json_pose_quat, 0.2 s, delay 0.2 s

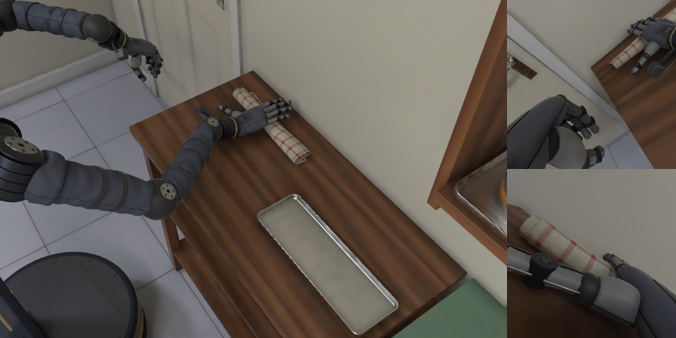R 757 -205 765, 50 -10 -86, 85 -14 51, 96, tips 122 2 32, 26 144 96, 4 153 102, -17 145 97, -40 124 84. L 567 77 915, 0 0 -100, -98 18 0, 18, tips 15 -30 125, 21 -64 126, 4 -64 126, -12 -64 122, -27 -66 109. Base. Camera -47 -1044 1955, 43 48 -76, 73 -69 -2
{"right": {"position": [0.757, -0.205, 0.765], "rotation": [0.207, 0.737, 0.621, 0.168], "gripper": 0.096, "thumb": [0.122, 0.002, 0.032], "index": [0.026, 0.144, 0.096], "middle": [0.004, 0.153, 0.102], "ring": [-0.017, 0.145, 0.097], "little": [-0.040, 0.124, 0.084]}, "left": {"position": [0.567, 0.077, 0.915], "rotation": [0.000, -0.642, 0.767, -0.001], "gripper": 0.018, "thumb": [0.015, -0.030, 0.125], "index": [0.021, -0.064, 0.126], "middle": [0.004, -0.064, 0.126], "ring": [-0.012, -0.064, 0.122], "little": [-0.027, -0.066, 0.109]}, "base": [0.000, 0.000, 0.000]}

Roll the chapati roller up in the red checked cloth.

{"right": {"position": [0.722, -0.200, 0.797], "rotation": [0.204, 0.739, 0.619, 0.170], "thumb": [0.122, 0.000, 0.031], "index": [0.026, 0.143, 0.096], "ring": [-0.017, 0.144, 0.098], "little": [-0.040, 0.123, 0.084]}, "left": {"position": [0.568, 0.077, 0.915], "rotation": [0.000, -0.642, 0.767, 0.000], "gripper": 0.019, "index": [0.021, -0.063, 0.126], "ring": [-0.013, -0.063, 0.122]}}
